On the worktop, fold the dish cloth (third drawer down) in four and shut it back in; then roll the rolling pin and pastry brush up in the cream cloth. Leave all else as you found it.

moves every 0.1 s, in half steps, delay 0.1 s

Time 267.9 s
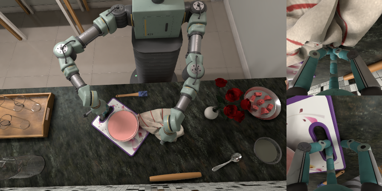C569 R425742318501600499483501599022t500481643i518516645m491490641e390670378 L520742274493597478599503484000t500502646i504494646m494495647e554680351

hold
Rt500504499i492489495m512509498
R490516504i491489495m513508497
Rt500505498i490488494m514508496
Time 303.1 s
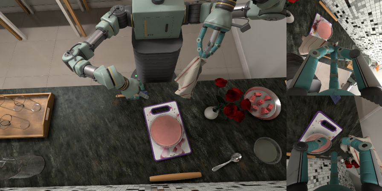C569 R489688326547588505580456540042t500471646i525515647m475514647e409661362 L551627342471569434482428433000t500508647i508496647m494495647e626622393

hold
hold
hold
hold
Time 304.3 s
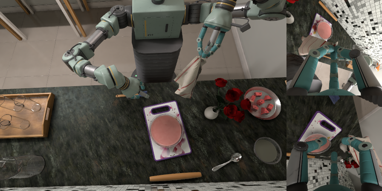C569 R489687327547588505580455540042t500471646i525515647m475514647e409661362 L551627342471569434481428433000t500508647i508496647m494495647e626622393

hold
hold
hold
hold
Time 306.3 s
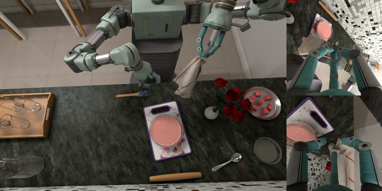C569 R504689346544589490566476571042t500471646i525515647m475514647e413660360 L551627342471569434481428433000t500508647i508496647m494495647e627622393

R576500563458460513500
R568498546464466516500
R552498531473474513500
R535498520481482510500
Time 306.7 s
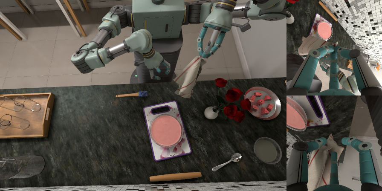C569 R516689356541588478549499587042t500471646i525515647m475514647e425653356 L551627342471569434481428433000t500508647i508496647m494495647e627622393

R519498512
hold
hold
R499498504
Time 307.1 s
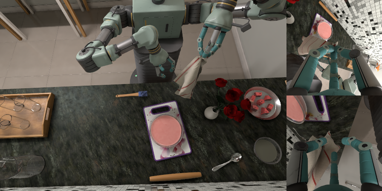C569 R521689358539588474542508590042t500471646i525515647m475514647e432649354 L551627342471569434481428433000t500508647i508496647m494495647e627622393

hold
hold
hold
hold
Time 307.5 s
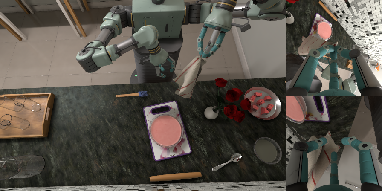C569 R521689359539588474542508590042t500471646i525515647m475514647e432649354 L551627342471569434481428433000t500508647i508496647m494495647e627622393

hold
hold
R501498498
R507500494498498499500
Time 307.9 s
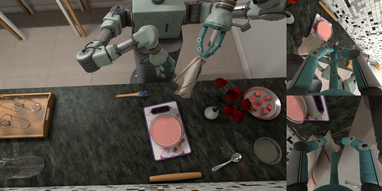C569 R521689359539588474542508590042t500471646i525515647m475514647e432649354 L551627342471569434481428433000t500508647i508496647m494495647e627622393

R514502486497494501500
R521504478497492503500
R530506469494490504500
R536508463494488504500
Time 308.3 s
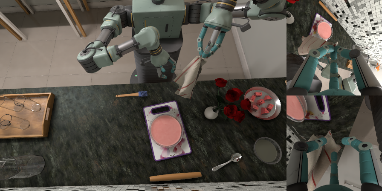C569 R523690357539588474540509591042t500471646i525515647m475514647e433650354 L551627342471569434481428433000t500508647i508496647m494495647e627622393

R541510461492486503500
R542510459492486503500
R539510462494486504500
R533506466495488502500
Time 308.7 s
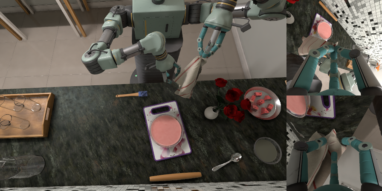C569 R529692350539588474533513593042t500471646i525515647m475514647e438650352 L551627342471569434481428433000t500508647i508496647m494495647e627622393

R526504474495492502500
R517502483496494500500
R508500490
hold
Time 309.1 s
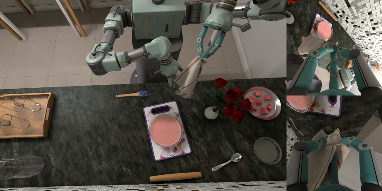C569 R534693345539588474528516595042t500471646i525515647m475514647e442651351 L551627342471569434481428433000t500508647i508496647m494495647e627622393

hold
Rt500503501i496497500m504498500
Rt500504501i495497500m505497500
Rt500505500i495497500m505497500
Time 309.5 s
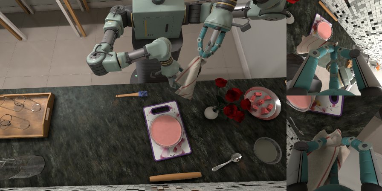C569 R534693345539588474527516595041t500471647i524514647m476514647e443651351 L551627342471569434481428433000t500508647i508496647m494495647e627622393

Rt500506500i495497500m505497500
Rt500506500i495497500m505497500
Rt500506500i495497500m505497500
Rt500506500i495497500m505497500
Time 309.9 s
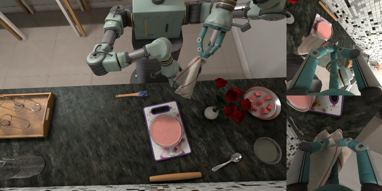C569 R534693345539588474527516595026t500478647i518510647m482510647e443651351 L551627342471569434481428433000t500508647i508496647m494495647e627622393

Rt500506500i495497500m505497500
Rt500506500i495497500m505497500
Rt500506500i495497500m505497500
Rt500506499i495497499m505497499
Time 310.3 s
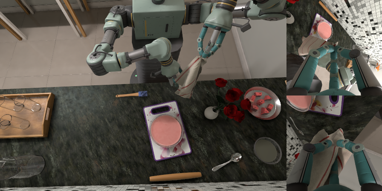C569 R534693345539588474527516595013t500486647i513507647m488507647e443651351 L551627342471569434481428433000t500508647i508496647m494495647e627622393

Rt500506499i495497499m506497499
Rt500505500i495497500m505497500
Rt500505500i495498500m505497500
Rt500506500i494497500m506496499
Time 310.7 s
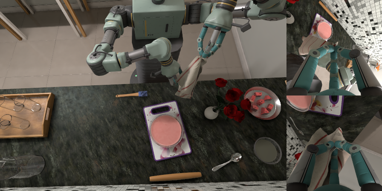C569 R534693345539588474527516595002t500491647i508504647m492505648e443651351 L551627342471569434481428433000t500508647i508496647m494495647e627622393

Rt500507499i493496499m503498498
Rt500505498i495498498m506496497
Rt500515492i483491489m519488488
Rt500523485i472485477m531481477
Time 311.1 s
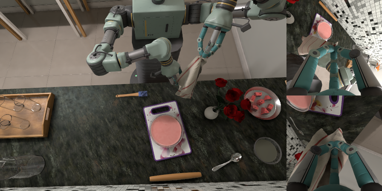C569 R534693345539588474527516595000t500493649i506503649m491506649e443651351 L551627342471569434481428433000t500508647i508496647m494495647e627622393

Rt500529479i465481468m537477467
Rt500529480m537478468
hold
Ri466481469
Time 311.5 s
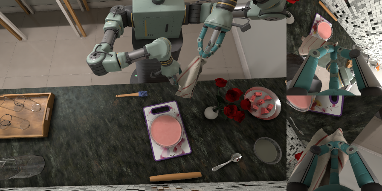C569 R534693345539588474527516595000t500494648i506502648m492506649e443651351 L551627342471569434481428433000t500508647i508496647m494495647e627622393

hold
hold
hold
hold
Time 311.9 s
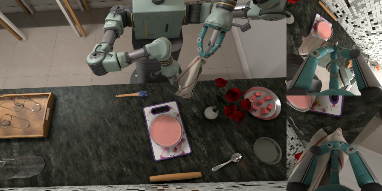C569 R534693345539588474527516595000t500494648i506502648m492506649e443651351 L551627342471569434481428433000t500508647i508496647m494495647e627622393

hold
R497496503
hold
hold
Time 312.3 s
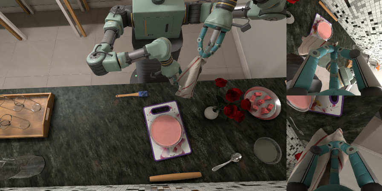C569 R534693345539588474527516595000t500494648i506502648m492506649e443651351 L551627342471569434481428433000t500508647i508496647m494495647e627622393

hold
hold
hold
hold
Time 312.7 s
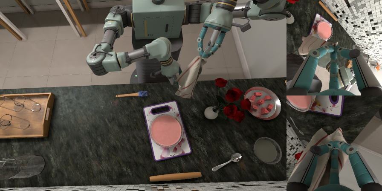C569 R534693345539588474527516595000t500494648i506502648m492506649e442651351 L551627342471569434481428433000t500508647i508496647m494495647e627622393

hold
hold
hold
hold
